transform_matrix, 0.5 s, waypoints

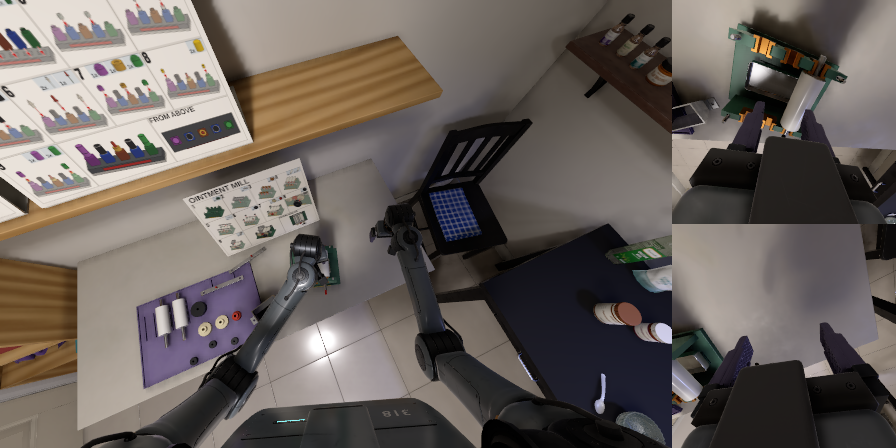R 469 -208 117, 0 0 -100, 0 -100 0, 94. L 385 64 135, 1 0 -100, 21 -98 0, 52. Base. Camera 216 -3 940, 36 -2 -93, -6 -100 0
right matrix: 1.000 0.000 0.000 0.469 0.000 -1.000 0.000 -0.208 0.000 0.000 -1.000 0.117; gripper: 0.094
left matrix: 0.977 0.212 0.007 0.385 0.212 -0.977 0.000 0.064 0.006 0.001 -1.000 0.135; gripper: 0.052
base: 0.000 0.000 0.000

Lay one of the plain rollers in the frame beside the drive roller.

left matrix: 0.607 0.795 0.001 0.367 0.795 -0.607 0.005 0.194 0.005 -0.003 -1.000 0.137
